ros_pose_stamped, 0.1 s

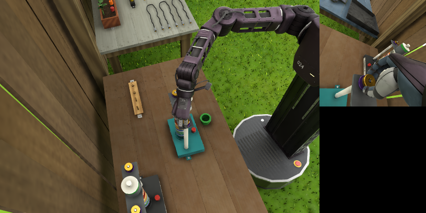R 634 -36 301, 0 0 -100, 65 76 0, 24, tips 12 19 105, 20 56 105, 5 56 105, -9 36 47, -18 35 42. Base. Camera 826 369 1099, -13 -54 -83, -91 39 -10
pose: {position: {x: 0.6344, y: -0.0358, z: 0.3011}, orientation: {x: -0.348, y: -0.937, z: 0.001, w: 0.000}}
gripper: {position: 0.0236}
thumb: {thumb_x: 0.0120, thumb_y: 0.0195, thumb_z: 0.1045}
index: {index_x: 0.0205, index_y: 0.0558, index_z: 0.1054}
middle: {middle_x: 0.0050, middle_y: 0.0555, middle_z: 0.1052}
ring: {ring_x: -0.0088, ring_y: 0.0364, ring_z: 0.0469}
little: {little_x: -0.0184, little_y: 0.0353, little_z: 0.0423}
base: {forward: 0.0000, left: 0.0000, turn_left: 0.000}

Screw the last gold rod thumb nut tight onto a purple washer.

pose: {position: {x: 0.6342, y: -0.0351, z: 0.3004}, orientation: {x: -0.525, y: -0.851, z: 0.001, w: 0.001}}
gripper: {position: 0.0086}
thumb: {thumb_x: 0.0134, thumb_y: 0.0319, thumb_z: 0.1017}
index: {index_x: 0.0196, index_y: 0.0518, index_z: 0.1044}
middle: {middle_x: 0.0048, middle_y: 0.0496, middle_z: 0.1032}
ring: {ring_x: -0.0091, ring_y: 0.0358, ring_z: 0.0467}
little: {little_x: -0.0180, little_y: 0.0353, little_z: 0.0422}
